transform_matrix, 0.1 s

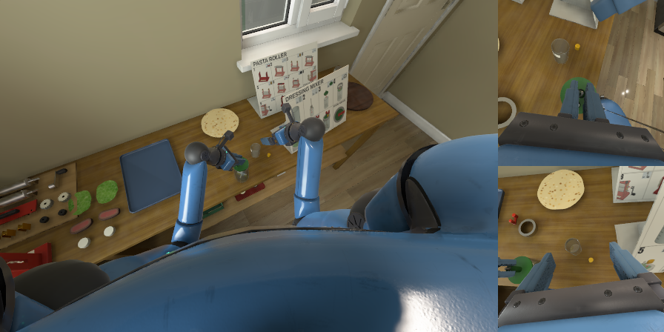R 509 -210 207, 58 27 -77, 42 -91 0, 94. L 447 -54 161, 21 -61 -76, -92 -40 6, 14. Base. Camera 92 -14 782, 45 -10 -89, -22 -98 0
right matrix: 0.693 0.422 0.585 0.509 0.325 -0.906 0.269 -0.210 0.644 0.004 -0.765 0.207; gripper: 0.094
left matrix: 0.338 -0.917 0.213 0.447 -0.687 -0.395 -0.610 -0.054 0.643 0.060 -0.763 0.161; gripper: 0.014
base: 0.000 0.000 0.000

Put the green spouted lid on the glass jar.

left matrix: 0.332 -0.917 0.221 0.448 -0.691 -0.396 -0.605 -0.054 0.642 0.048 -0.765 0.160; gripper: 0.000
